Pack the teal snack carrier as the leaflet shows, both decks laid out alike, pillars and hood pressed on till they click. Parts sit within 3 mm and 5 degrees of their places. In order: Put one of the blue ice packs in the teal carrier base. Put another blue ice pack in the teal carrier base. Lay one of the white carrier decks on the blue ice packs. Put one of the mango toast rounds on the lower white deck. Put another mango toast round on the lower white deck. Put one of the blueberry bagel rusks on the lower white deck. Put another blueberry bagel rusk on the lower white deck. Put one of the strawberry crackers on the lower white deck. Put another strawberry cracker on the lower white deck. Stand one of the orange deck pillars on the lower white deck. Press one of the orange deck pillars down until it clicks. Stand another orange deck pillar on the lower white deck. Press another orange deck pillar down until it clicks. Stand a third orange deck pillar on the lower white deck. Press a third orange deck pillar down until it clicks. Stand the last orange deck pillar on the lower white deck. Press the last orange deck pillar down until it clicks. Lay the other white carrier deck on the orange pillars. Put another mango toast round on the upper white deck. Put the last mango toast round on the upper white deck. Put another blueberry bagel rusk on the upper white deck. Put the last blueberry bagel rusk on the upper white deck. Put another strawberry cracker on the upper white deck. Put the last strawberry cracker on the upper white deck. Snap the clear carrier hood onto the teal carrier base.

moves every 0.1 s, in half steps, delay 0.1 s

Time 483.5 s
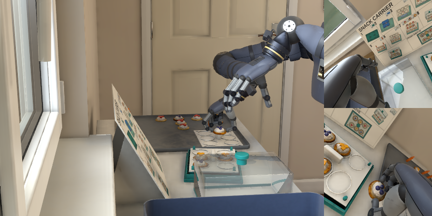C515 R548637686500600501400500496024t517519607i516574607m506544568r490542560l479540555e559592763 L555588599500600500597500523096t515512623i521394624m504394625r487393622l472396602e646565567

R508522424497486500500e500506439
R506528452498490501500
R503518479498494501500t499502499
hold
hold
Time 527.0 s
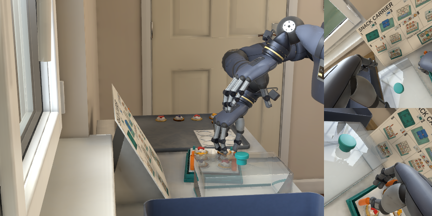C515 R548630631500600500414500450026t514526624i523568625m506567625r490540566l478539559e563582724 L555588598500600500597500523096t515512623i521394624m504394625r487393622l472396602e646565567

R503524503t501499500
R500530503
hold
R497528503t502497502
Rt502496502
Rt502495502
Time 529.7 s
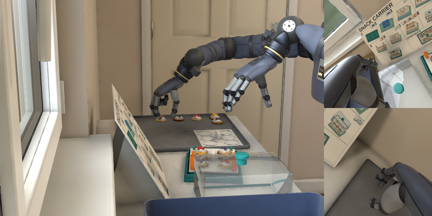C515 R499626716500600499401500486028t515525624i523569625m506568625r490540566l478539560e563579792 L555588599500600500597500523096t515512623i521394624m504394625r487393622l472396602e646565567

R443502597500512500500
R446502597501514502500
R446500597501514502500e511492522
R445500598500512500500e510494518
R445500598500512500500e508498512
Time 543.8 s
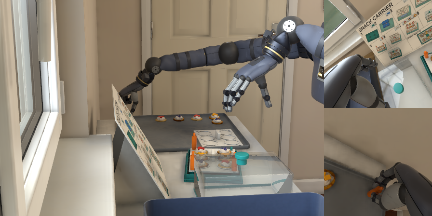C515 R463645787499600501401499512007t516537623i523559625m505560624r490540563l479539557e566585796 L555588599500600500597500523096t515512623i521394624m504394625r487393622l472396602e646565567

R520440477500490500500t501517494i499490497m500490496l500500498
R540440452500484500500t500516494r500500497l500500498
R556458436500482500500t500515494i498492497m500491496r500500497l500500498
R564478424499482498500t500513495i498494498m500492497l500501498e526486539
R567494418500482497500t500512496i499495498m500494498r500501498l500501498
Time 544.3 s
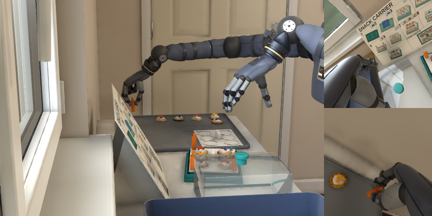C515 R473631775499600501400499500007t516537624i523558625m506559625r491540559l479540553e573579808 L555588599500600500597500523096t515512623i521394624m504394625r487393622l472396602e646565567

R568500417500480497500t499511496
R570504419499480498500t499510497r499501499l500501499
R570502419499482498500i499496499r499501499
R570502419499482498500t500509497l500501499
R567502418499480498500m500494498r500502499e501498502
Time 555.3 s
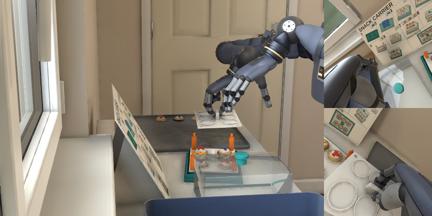C515 R546623707500600500400500496006t516537623i524559624m507558625r490541557l479541552e564583791 L555588598500600500597500523096t515512623i521394624m504394625r487393622l472396602e646565567

R484492395501506502500t501520492r500502499
R484492395500506503500i498490496m499490495
R484492395498506501500t501519492
R484492395498506501500t501519493i498491497e495488393
R485496397498506501500e499466398
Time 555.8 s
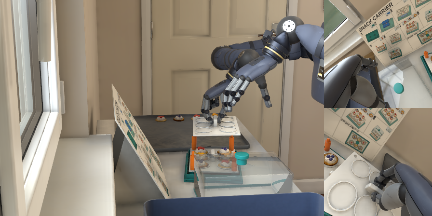C515 R542621675500600500400500503006t516537624i523559625m507558625r490543556l478542551e556583754 L555588599500600500597500523096t515512623i521394624m504394625r487393622l472396602e646565567

R484504402498506501500t502520492i498490497e506468403
R487514424498504501500e510488426
R491522450498504501500
R496516477t501518492i499491496
hold
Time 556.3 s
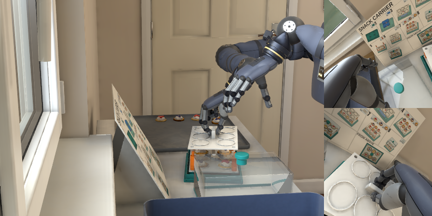C515 R539625657500600500400500507006t516537624i523559625m507558625r490543556l478542551e559579736 L555588598500600500597500523096t515512623i521394624m504394625r487393622l472396602e646565567

Rt501517494i499491497m499491496
R498498501t501520492i498491497m499490495
Rt502523490i498489496m499488494
R498500501t502522491m499489495
R497502503499496498500t502521491
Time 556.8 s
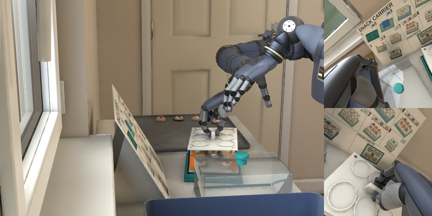C515 R539625657500600500400500507006t516537623i523559625m507558625r490543556l478542551e558580736 L555588598500600500597500523096t515512623i521394624m504394625r487393622l472396602e646565567

R495506504499492498500i498490496
R494506502
R498506501502498499500t501520492
R500508500
R500510500
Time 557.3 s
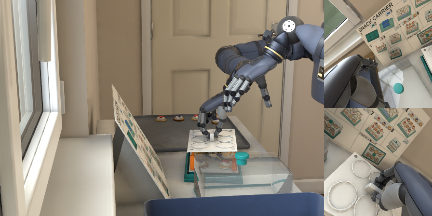C515 R538627657501600500400501503006t516537623i523559625m507558625r490543556l478542551e558580738 L555588599500600500597500523096t515512623i521394624m504394625r487393622l472396602e646565567

R500512500
R501512502
R501516502
R500522500
hold
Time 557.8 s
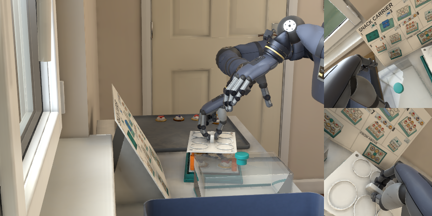C515 R538628657500600500400500504006t516537624i523558624m507557624r490543556l478542551e558581738 L556587599500600500597500523096t515512623i521394624m504394625r487393622l472396602e646565567

Rt502523490
Rt503525489i499489496m499489495
Rt503526489
R500516500t503527488
R500498500t503526488
R500478500
R500476500t502525489
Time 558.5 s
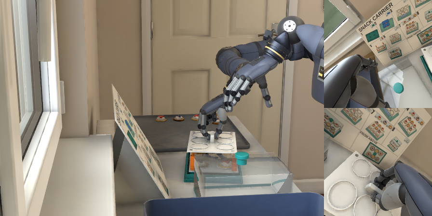C515 R538627657501600500400501504006t516537623i523559624m507558625r490543556l478542551e558582738 L555588599500600500597500523096t515512623i521394624m504394625r487393622l472396602e646565567

Rt502523490i498489496
Rt502522491i498490496m498489495
Rt502521491m499490495
Rt501520492i498491497
R503502500500498503500
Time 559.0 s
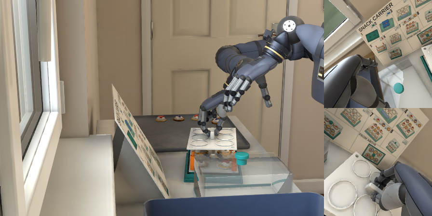C515 R538625657501600500400501503006t516537623i523559625m507558625r490543556l478542551e558580738 L555588599500600500597500523096t515512623i521394624m504394625r487393622l472396602e646565567

R506504500500496503500
R504506502m498491495
R501506502t501519493
R500508500
R500510500t502521491i499490496
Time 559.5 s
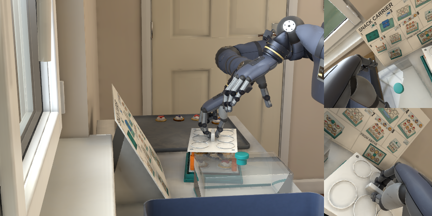C515 R539627657500600500400500502007t516537624i522559625m505558624r490543556l478542551e558581738 L555588599500600500597500523096t515512623i521394624m504394625r487393622l472396602e646565567

R500512500
R500512500
R501516502t502523490i499489496m500489495
R500522500500500500500t502526488i499487495m500488494e501506502
Rt502527488i498486495m500487494e500500500
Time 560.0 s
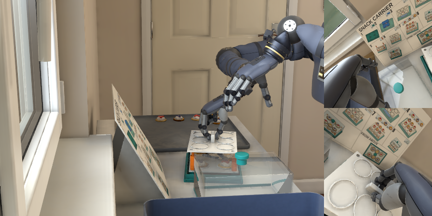C515 R539628657499600499400499502006t516537623i523559624m506558624r490543556l478542551e558582738 L556587599500600500597500523096t515512623i521394624m504394625r487393622l472396602e646565567

Rt503528487i498487495
hold
hold
R500498500
R500478500t503526488m499488495
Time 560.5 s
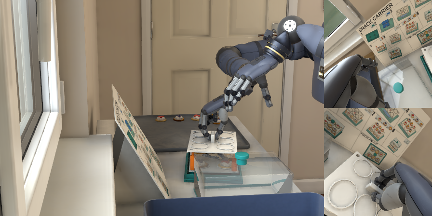C515 R539628657499600500400499502006t516537623i523559625m507558624r490543556l478542551e558581738 L556587599500600500597500523096t515512623i521394624m504394625r487393622l472396602e646565567

R499478498
R501486502t502524489i498489496m499488494
Rt502523490m499489494
hold
Rt502522491i499490496m499490495
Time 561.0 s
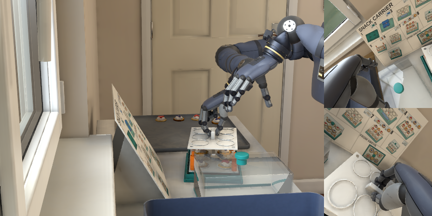C515 R539625657499600500400499502006t516537623i523559625m506558624r490543556l478542551e558580738 L555587599500600500597500523096t515512623i521394624m504394625r487393622l472396602e646565567

hold
R502500499501498502500
R503504500500494503500
R503506500498492504500
R501508502
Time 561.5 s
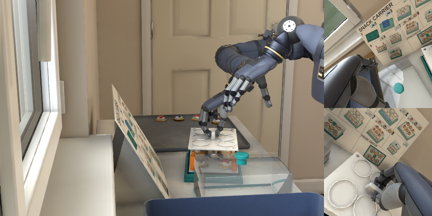C515 R539625657498600500400498499006t516537624i523559625m506558624r490543556l478542551e558580738 L555588598500600500597500523096t515512623i521394624m504394625r487393622l472396602e646565567

R502508499
R502508499
R503510500
R501512502
R500512500
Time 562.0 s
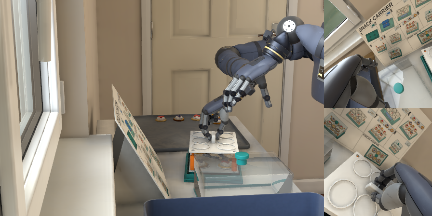C515 R539628657497600499400497498006t516537624i523559625m506558624r490543556l478542551e558581739 L555588598500600500597500523096t515512623i521394624m504394625r487393622l472396602e646565567

R500512500
R500510500
hold
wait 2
Rt500512496i499495498m500494497
Rt499500500i500499500m500499500
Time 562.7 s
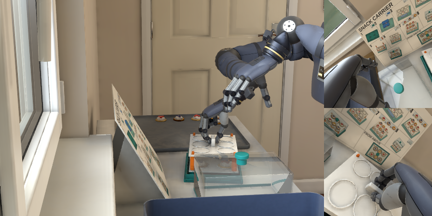C515 R539631657497600499400497498008t516536624i523560625m506558625r490543556l478542551e558583739 L555588599500600500597500523096t515512623i521394624m504394625r487393622l472396602e646565567

Rt500499500i500501500m500501500
R501498502t500498500i500503500m500503500
Rt500497500i500504500m500504500
R500498500t500493500i500506500m500506500r500499502l500499501
Ri500504500r500498504l501497503
R500496500t499495500i501501500r500499503l500499504
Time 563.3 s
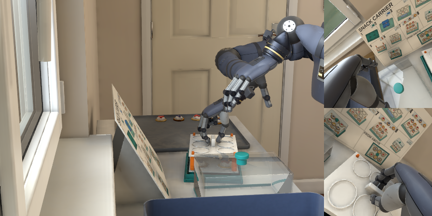C515 R539630657497600499400497498019t516531624i523566625m506564625r490542557l478541552e558583739 L555588599500600500597500523096t515512623i521394624m504394625r487393622l472396602e646565567

R500482500r500499506l500499503
R500468500l500501504
R501464502i500500501m500501500r500499505
R501468502r500500502
R500482500r500500502l500500501
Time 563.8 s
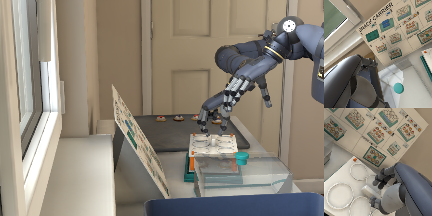C515 R539624657497600499400497498024t515527624i524566625m506566625r490540565l478540557e558580739 L555588599500600500597500523096t515512623i521394624m504394625r487393622l472396602e646565567

hold
R500500500l500499501
hold
Ri500501500
Rt500496501i500506501m500496498l501500501
Rt500484502i498519502m499484486
Rt500471501i496530500m499479470
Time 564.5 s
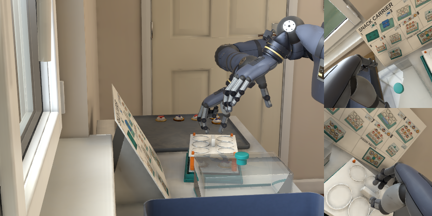C515 R539622657497600499400497498027t515525625i524570626m506564623r490540566l479539559e558579739 L555588599500600500597500523096t515512623i521394624m504394625r487393622l472396602e646565567

Rt500469499i492531497m500483459
Rt500476497i494521496m501493466
Ri495509497m501498484
Ri498502499m501499494
Rm500500497
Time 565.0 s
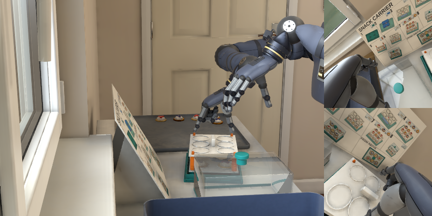C515 R539622657497600499400497498070t515489623i515605624m506543577r490540566l479540559e558579739 L555588599500600500597500523096t515512623i521394624m504394625r487393622l472396602e646565567

hold
R497500505500502500500t500504501i500490502
R481502527500506500500t500511501i500483498e496496522
R464504553500510500500t500514501i500485497e491492542
R449504573500516500500t500512498i500488488
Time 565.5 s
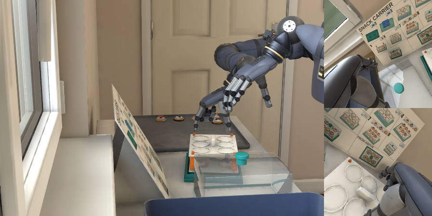C515 R535623663497600500400497502052t515499625i515589623m506543574r490540566l479540559e557578744 L555588598500600500597500523096t515512623i521394624m504394625r487393622l472396602e646565567

R443506584499518498500t500510493i500495493
R440508586499518498500t500508490i500496492
R440508586500518500500t500503494
R440506586500518500500t500503493e501498560
R440506586502518499500t500505498i500496499m500500499r500500499e503494556
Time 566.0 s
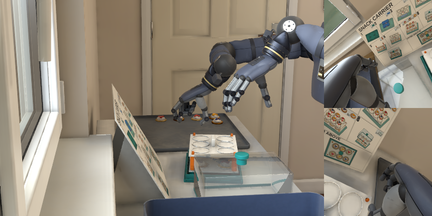C515 R520625684498600499402498518037t515510616i515581612m506543574r490540566l479540559e556580759 L555588599500600500597500523096t515512623i521394624m504394625r487393622l472396602e646565567

R440508586502520499500t500502496i500500501m500501500r499500500e506496556
R440508586500520500500i500501500r499500500e508500552
R440506586500518500500i500502500m500500501r500500501e508500546
R440506586500518500500r501500500e509498545
R441508588500518500500l500499500
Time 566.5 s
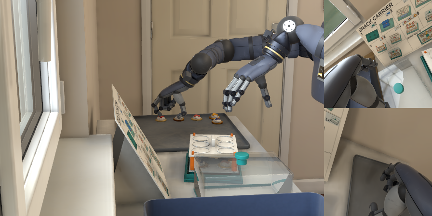C515 R503627707499600500406499535035t515513611i515581612m506544575r490540566l479540560e557579773 L555588599500600500597500523096t515512623i521394624m504394625r487393622l472396602e646565567

R440508586500518500500
R440508586500520500500
R440506586500520500500
R440506586500518500500e502496511
R441508585500518500500e501494507
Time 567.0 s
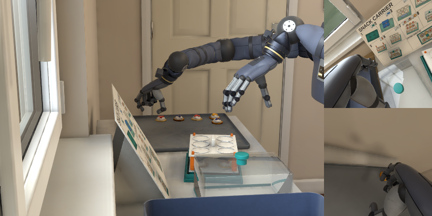C515 R486629731499600500414500551035t515512611i515581612m506544575r490540566l479539560e559580781 L555588599500600500597500523096t515512623i521394624m504394625r487393622l472396602e646565567

R441510585501518502500e498494501
R441516585501518502500
R443528581500520500500
R452544570500518500500
R468552543501514502500
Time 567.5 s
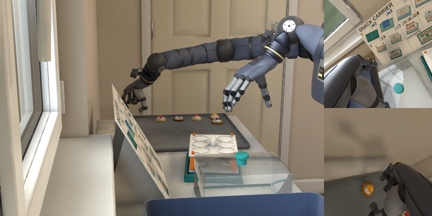C515 R470634754500600500424500566035t515512611i515581612m506544575r490540566l479539560e559580780 L555588599500600500597500523096t515512623i521394624m504394625r487393622l472396602e646565567

R484548522501510502500
R494528505
hold
hold
R502500499500502500500
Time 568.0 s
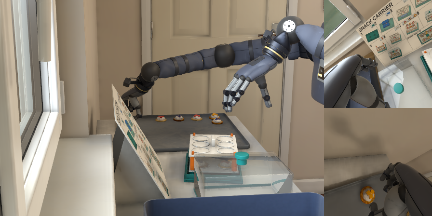C515 R466642758500600500428500570035t515512611i515581612m506544575r491540566l479539560e558584774 L555588599500600500597500523096t515512623i521394624m504394625r487393622l472396602e646565567

R500500500
R500500500500500500500
R500504500
R501526502
R500546500500498500500
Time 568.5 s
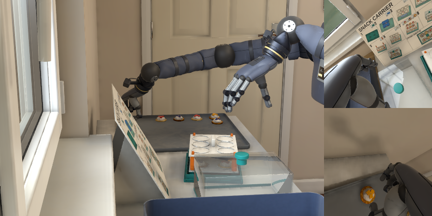C515 R466645758500600500429500570035t515512611i515581612m506544575r490540566l479539560e558585773 L555588599500600500597500523096t515512623i521394624m504394625r487393622l472396602e646565567

R502542499
R502526499
R501518502
R502512499
R508506491
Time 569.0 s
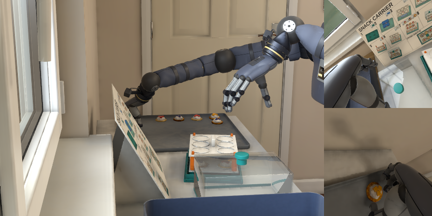C515 R467652758500600500428500570035t515512611i515581612m506544575r490540566l479539560e558589772 L555588599500600500597500523096t515512623i521394624m504394625r487393622l472396602e646565567

R517502483
R521500482
R518500484
R503500497e500492500
R491500511
